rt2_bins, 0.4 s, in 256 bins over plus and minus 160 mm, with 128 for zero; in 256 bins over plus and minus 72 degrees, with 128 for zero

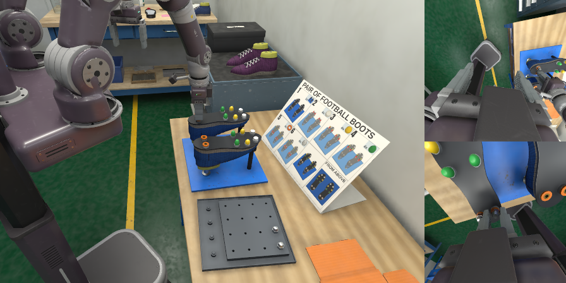R 443 -140 187, 0 0 -100, -69 -73 0, 24. L 370 138 391, 0 0 -100, 57 -82 0, 94. Base. Camera -140 -749 724, 58 53 -62, 69 -72 3

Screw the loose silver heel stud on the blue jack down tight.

0 128 128 128 128 127 210 191 128 128 128 128 128 128 0 128 128 128
